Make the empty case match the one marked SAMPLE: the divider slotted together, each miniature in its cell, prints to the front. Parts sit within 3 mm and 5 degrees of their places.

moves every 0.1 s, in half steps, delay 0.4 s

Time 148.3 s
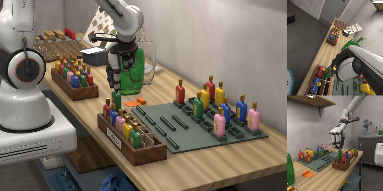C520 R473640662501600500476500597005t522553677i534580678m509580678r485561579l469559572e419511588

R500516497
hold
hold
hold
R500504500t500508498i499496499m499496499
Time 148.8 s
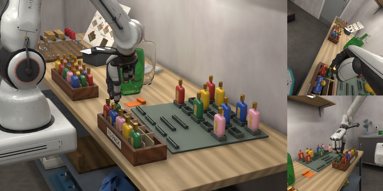C520 R473651662501600500476500597005t522553677i534580678m509580678r485561579l469559572e426512593

R500506500t500503499i500499499m500498499
Rt500499500i500501500m500501500
R500508497t500499500i500502500m501502500
Rt500499499i500503500m500503500
R498496499t500498500i500503500m500503500
R498476499t500494500i500506500m500506500r500499502l500499502
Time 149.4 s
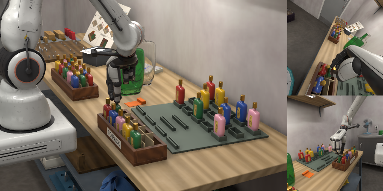C520 R473652662501600501476500597006t522553677i534580678m509580678r485561579l469559572e427512593

R506458502t500492500i500507500m500507500l500499504
R538458516t500494500r500497508l500498504
R573470533500502500500r500498506l501498508
R594486542499504502500r500499504l501499505
R603496546500504500500r500500503l501501504
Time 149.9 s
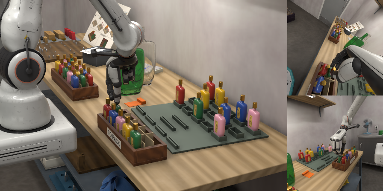C520 R473651662501600500476500597014t522549677i534584678m509584677r485561580l469559573e426512593

R603500546500506500500r500500503l501500502
R600500546501506498500l501500502
R600498546501506498500i499500501r500500503
R603498546501506498500r500500503l500499502
R603496546502506497500r500500503
